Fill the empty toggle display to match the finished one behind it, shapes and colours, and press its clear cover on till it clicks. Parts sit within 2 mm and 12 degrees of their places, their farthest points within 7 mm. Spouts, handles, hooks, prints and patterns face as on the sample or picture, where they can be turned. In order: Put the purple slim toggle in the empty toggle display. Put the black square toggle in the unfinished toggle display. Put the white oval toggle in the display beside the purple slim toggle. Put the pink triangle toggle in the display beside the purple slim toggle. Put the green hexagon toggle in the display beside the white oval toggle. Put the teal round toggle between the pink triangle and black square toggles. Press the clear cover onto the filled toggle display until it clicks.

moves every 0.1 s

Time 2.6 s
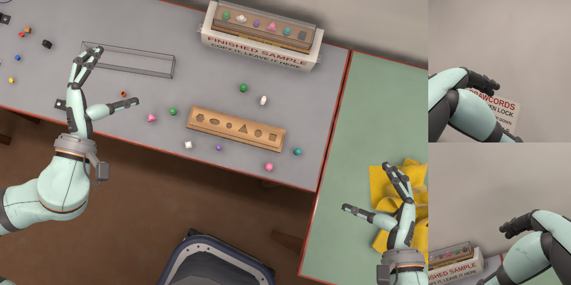C581 R567692260441547565570490570081t513490603i518589604m503590605e613729179 L460675304568531567554541426080t513510603i518411604m503411605e377682227

R500499499 L500498498
B500504500
R500498498 B500515500
B500530500
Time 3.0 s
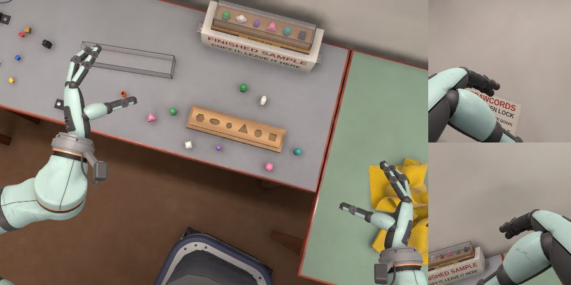C581 R565692261440546566570491570081t513490603i518589604m503590605e610729180 L458674305568531567553542426080t513510603i518411604m503411605e374682228

B500543500
B500552500
B500557499
B500558499
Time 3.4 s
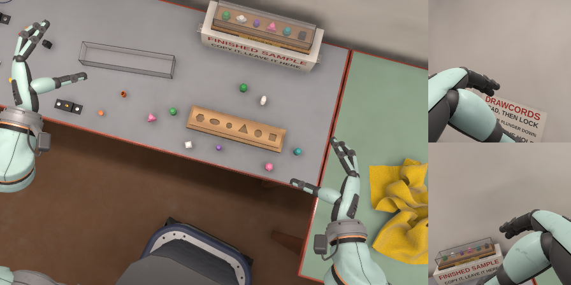C581 R542692272441547565570490570081t513490603i518589604m503590605e591728190 L435675316568531566554541426080t513510603i518411604m503411605e355683238

B500555500
B500547500
B500537500
R504499497 L504497497 B500523500
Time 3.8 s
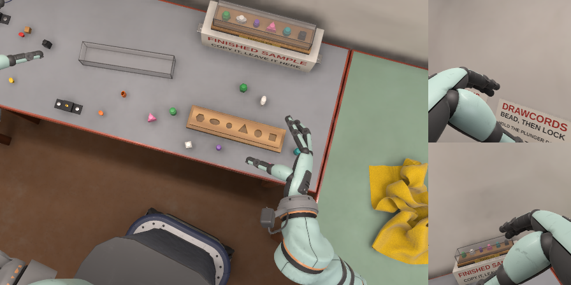C581 R524692281441548565570490570081t513490603i518589604m503590605e572729198 L417675325568531566554540426080t513510603i518411604m503411605e336682247

hold
hold
hold
hold
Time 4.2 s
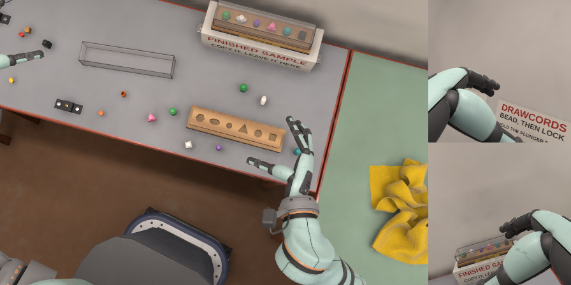C581 R526692280441547566571491570081t513490603i518589604m503590605e570729199 L419674324568531566553541426080t513510603i518411604m503411605e334682249

hold
hold
hold
hold
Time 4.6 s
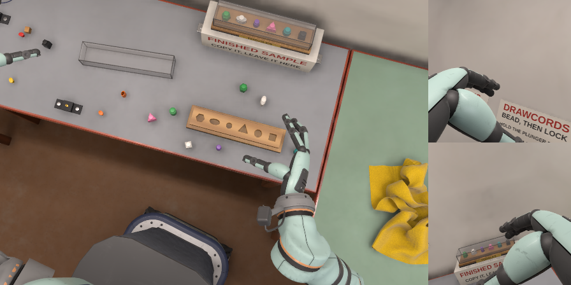C581 R524692281441547565570490570081t513490603i518589604m503590605e570728200 L417675325568531566554541426080t513510603i518411604m503411605e334682248

hold
hold
hold
Ri499500500m500493500
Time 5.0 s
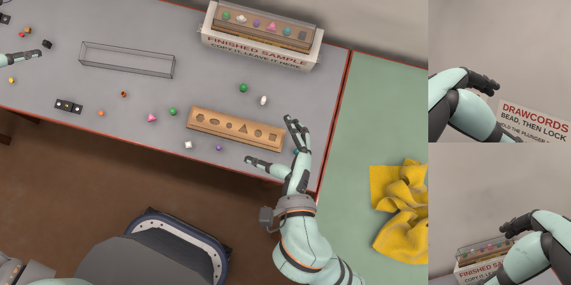C581 R525692281441547566570490570081t513490603i518589604m503590605e570728200 L418675325568531566554541426080t513510603i518411604m503411605e334682248

Ri497500500m500474495
Ri496500500m501455478
Ri496500500m502455461
Rm501472463
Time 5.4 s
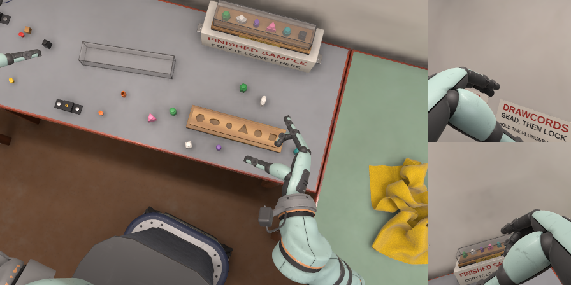C581 R525692281441547566570490570063t513490603i514588604m504541578e570728200 L418675325568531566554541426080t513510603i518411604m503411605e334682248

Rm500491479
Rm501498492
Rm500499497
R500499499t500503501i500497501
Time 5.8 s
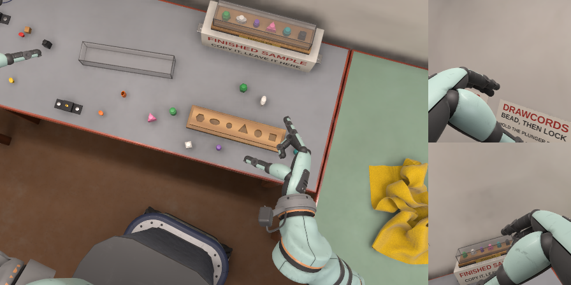C581 R525692281441547566570490570060t513489603i513588604m505537564e570728200 L418675325568531566554541426080t513510603i518411604m503411605e334682248

R499503499499502499500t500508501i500491501m500500498
R496509499497504498500t500511501i500488501
R491521501494508497500t500512501i500489500
R487533502492511495500t500511500
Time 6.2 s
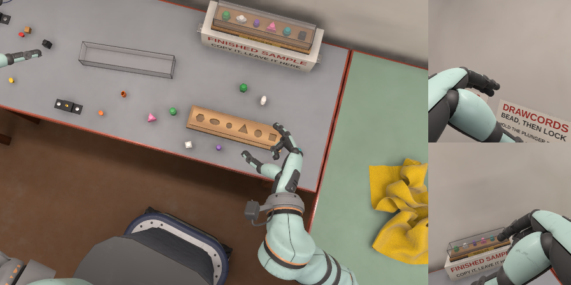C581 R522700282449553567576492564042t513501605i513574606m505537562e568730201 L418675325568531566554541426080t513510603i518411604m503411605e334682248

R484541503490513495500t500511500i500494499
R483546503489513495500t500511500i500490500
R483547503489513496500t500510500i500490500e460529508
R483547503490513496500t500506499e450534504
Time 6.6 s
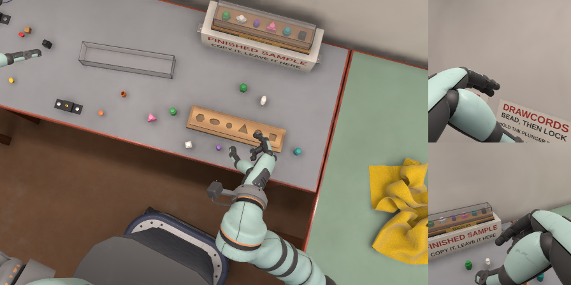C581 R515721283467567566587495549025t513513605i513564606m505537562e555740206 L418675325568531566554541426080t513510603i518411604m503411605e334682248

R483547504489513497500t502526493i503474492m500500498e447532500
R483547504489514498500t500501500i500498500m500499500e453524499
R483547504489514498500t500507499i500493498m500499500e462515500
R484546504489513498500t499490503i498512503m500500501e466511501
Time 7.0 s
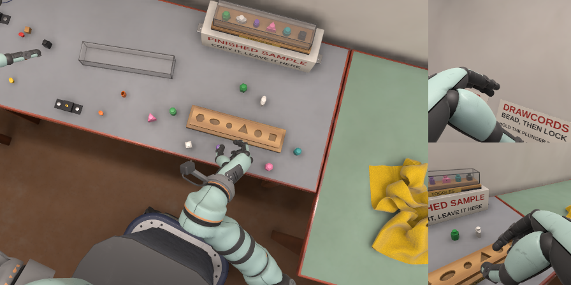C581 R508742285483579559595498531010t513523603i514555604m505536562e535750205 L418675325568531566554541426080t513510603i518411604m503411605e334682248

R485542504489512499500e466508502
R487536503490511500500e468505503
R492522501493508500500t500497500e476503502
R496510499496505500500e484502501
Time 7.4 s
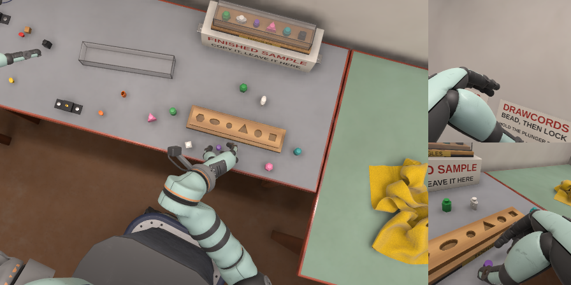C581 R504756286492586551599500517020t513517605i513562605m505537562e522753205 L417675325568531566554541426080t513510603i518411604m503411605e334682248

R499503499e492500500
hold
hold
hold
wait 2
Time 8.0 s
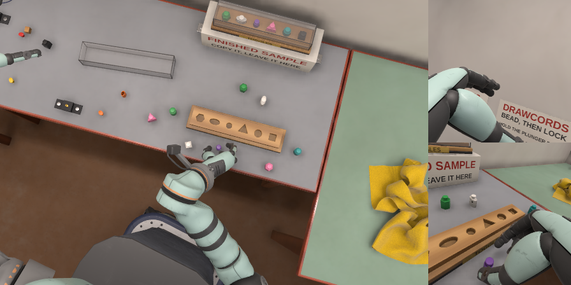C581 R503757286492586550599500515020t513516605i513562605m505537562e520753205 L418675325568531566554541426080t513510603i518411604m503411605e334682248

R501497498
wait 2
R501498499
Lm500501500
Li498500500m500516499
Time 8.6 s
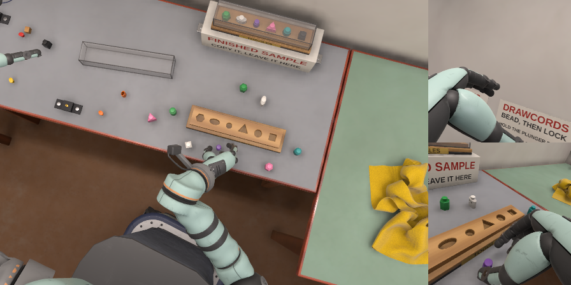C581 R504756286492586550599500516020t513516605i513562605m505537562e520753205 L418675325568531566554541426080t513510603i518411604m503411605e334682248

Li496500500m500537488
Li496500500m501548468
Li497500500m502538463
Lm502518471
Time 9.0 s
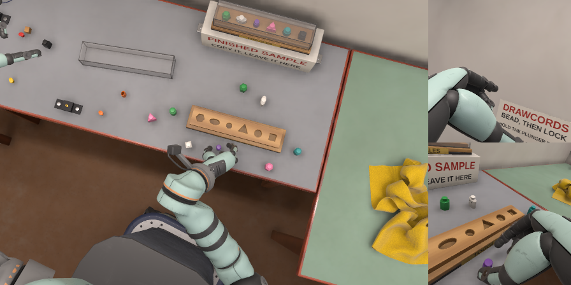C581 R504756286492586550599500516020t513516605i513562605m505537562e520753205 L418675325568531566554541426061t513510603i514411604m505461574e334682248

hold
Lm500502494
Lm500500496
hold
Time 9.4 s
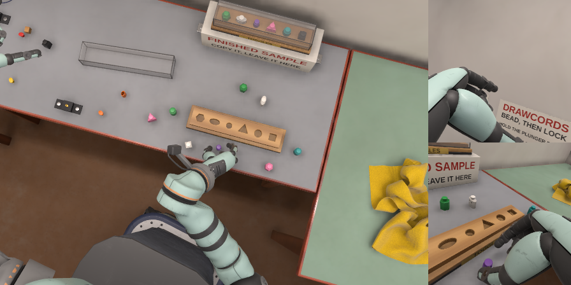C581 R504756286492586550599500516020t513516605i513562605m505537562e520753205 L418675325568531566554541426060t513511603i513411604m505464564e334682248

Le499492498
Le499487497
R500502499t500506500i500495500 L500500499499501500500t500495501i499505501
R500507499 L499503501498502501500t500489501i499510501
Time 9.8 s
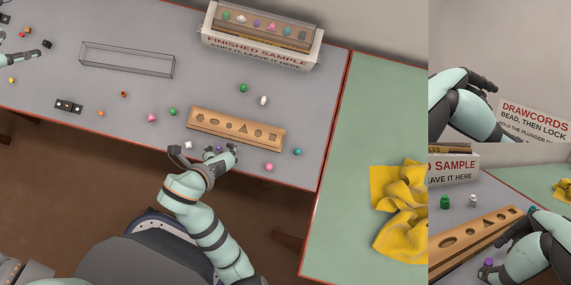C581 R504758286493586550599500515017t513519605i513560606m505537562e520753205 L417676325569532565553540425057t513508604i513414605m505463563e334679247

R500510499t500506500i500494500 L496512505496505503500t500488501i500512501
R500511500t500505500i500494500 L492525509493510504500t500487500i500513500
R500508499t500504500i500494500 L489535512491513505500t500488500i500512500
R500503499t500504500i500494500 L487540515490513506500t500488500i500512500e496496490
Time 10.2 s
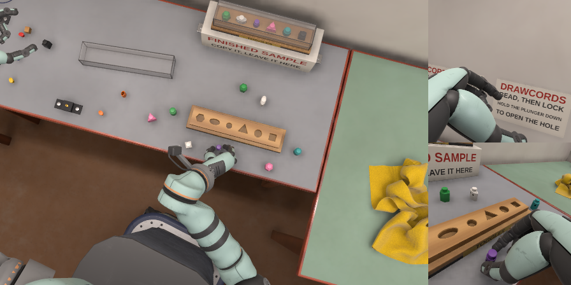C581 R504762286493586550599500515008t513524605i513553606m505537562e521754204 L414689330575543550538534414034t513493604i513430605m505463563e332682242

Rt500505500i501494500 L487543516490513507500t500487500i500512500e500486498
Rt500505500 L488543516491514508500t500497500i500503500m500500499e504480506
Rt500505500i500497500 L488543516492514509500t500496500i500504500m500500497
Rt500503499i500496499 L488544516492514509500t500501500i500503500m500500499
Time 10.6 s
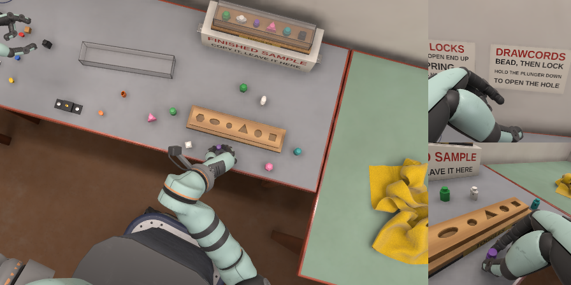C581 R504762287492586550599500515003t513528605i513550606m505537562e522754204 L408709337577558527515525404023t513486605i513437605m505463561e334675244

R501495499t500505498i501493497m500500498 L489544517492513509500t500497500i500504500m500500501
R501488499m500500497 L490544516492513510500t500496500
R500485499t500508498i501492498e497498505 L492537513494511509500i500503499m500500501
R500489499500499500500m500500497 L494522508497507506500t500498500i500501500e515494522
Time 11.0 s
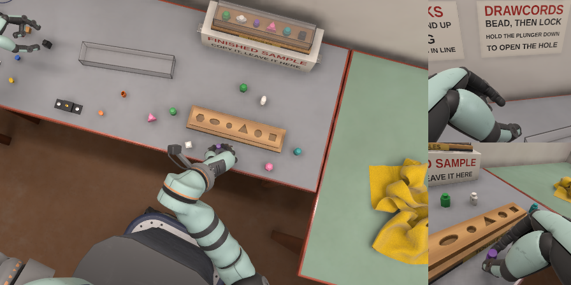C581 R504758287492586550599500516002t513527605i513548606m505537560e521753205 L403728343572569507495515401017t513482605i513441605m505463562e341668258

R501491498500498500500m500500497 L494512505499504504500t500498500i500502500e507500512
R501491498500498500500t501507498 L495510503499503504500t500495499i500505500m500500498e503506509
R500492499 L496510502498504504500t500499500i500499500m499500500
R500492500500499500500 L497512502498504503500i500498500m500500501
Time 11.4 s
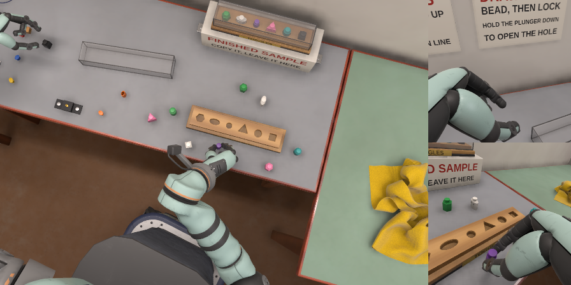C581 R504755287491586549598500518002t513528605i513548606m505537557e520753205 L401733345569572501488513402014t513480604i513443605m505463562e343670262

R501492500500498500500 L497513503498504504500m500500501
R502494501500493500500m500500499 L494522507498507506500
R503497502500486500500 L491534512497511509500
R504499503500482500500 L491540513497512511500
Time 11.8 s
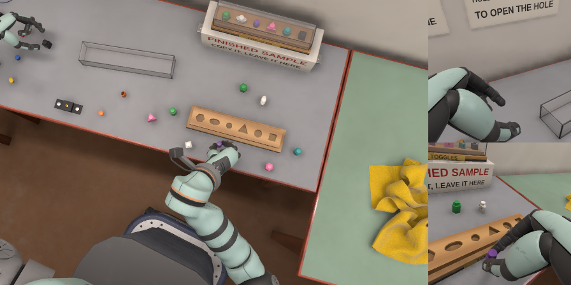C581 R504754288484587547595500533002t513528605i513548606m505537556e526752206 L397746349561579489474507404016t513481605i513440605m505463562e345680268

R505499505500481501500e542488502 L492537513497512512500
R505498505500481501500e543484502 L495525509498510510500
R505498504500481500500e539483501 L498512504500506507500
R504498504501481500500e537482500 L498504500501503504500
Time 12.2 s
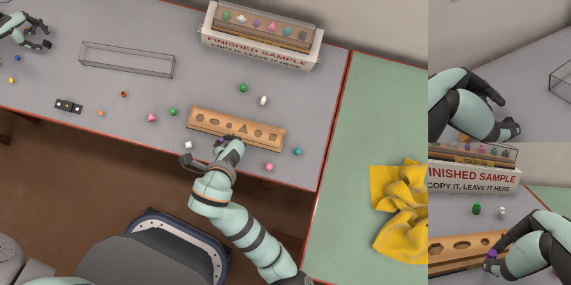C581 R506754290471587541581500558002t513528605i513548606m505537556e543746207 L395757353549585480462500408016t513481605i513440605m505463562e351690275

R504498504501481501500e534481499 L499500498
R504498505500481501500
R505498506500481501500
R505499506500481500500
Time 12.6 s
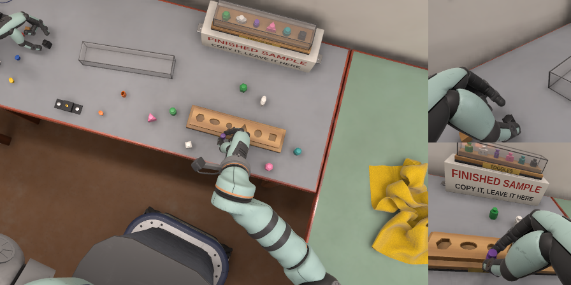C581 R507754293460586531562500579002t513528605i513548606m505537556e556738206 L395757353548585480462500408016t513481605i513440605m505463562e351690275

R504498505500481500500
R504498505500480501500
R504498505500480501500
R504498505500481500500
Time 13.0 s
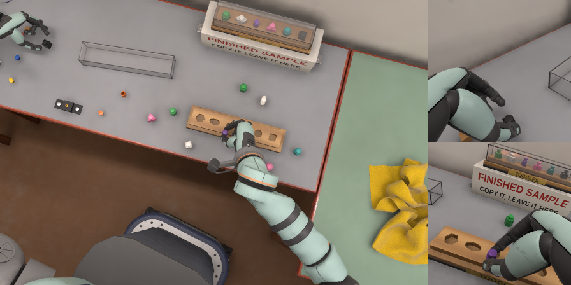C581 R508754295453586517535500594002t513528605i513548606m505537556e564730207 L395757353548585480462500408016t513481605i513440605m505463562e351690275

R504499506500481500500
R504499506500481500500
R504498505500481500500
R504498505500481500500
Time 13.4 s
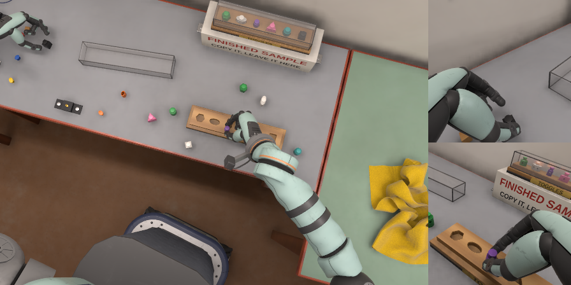C581 R509754298450587503507501600002t513528605i513548606m505537556e568723209 L395757353548585480462500408016t513481605i513440605m505463562e351690275

R504498506501481500500
R503498505501482500500
R503498504500482500500
R502498503500485500500
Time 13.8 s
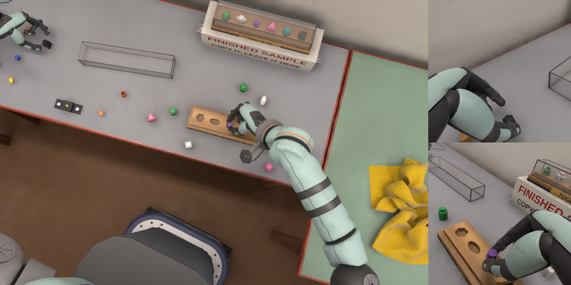C581 R510754300451586490480500598002t513528605i513548606m505537556e568719214 L395757353548585480462500408016t513481605i513440605m505463562e351690275

R501498501500491501500
R500498499500496500500
hold
hold
hold
